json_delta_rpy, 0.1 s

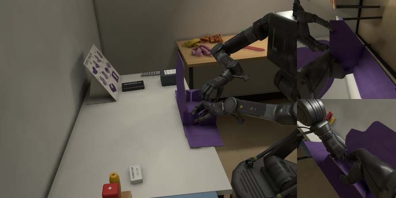R 421 38 889, 42 22 -88, 78 42 47, 50, tips 15 14 124, 21 79 125, 4 80 125, -13 80 121, -28 82 109. L 508 116 838, 80 -6 -59, 3 100 -6, 0, tips 16 -45 122, 24 -56 127, 4 -57 126, -13 -58 121, -26 -41 105. Base. Camera 725 1232 1546, 0 -89 -45, -99 5 -10

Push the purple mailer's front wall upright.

{"right": {"position": {"x": 0.3, "y": 0.0, "z": -0.2}, "grip": 0.49}, "left": {"position": {"x": 0.9, "y": 0.2, "z": -1.6}, "rotation": {"roll": 0.6, "pitch": 0.9, "yaw": 0.0}, "index": {"index_x": 0.3, "index_y": 1.3, "index_z": -0.1}, "middle": {"middle_x": -0.3, "middle_y": 1.3, "middle_z": -0.2}, "little": {"little_x": -0.8, "little_y": 0.9, "little_z": 0.2}}}
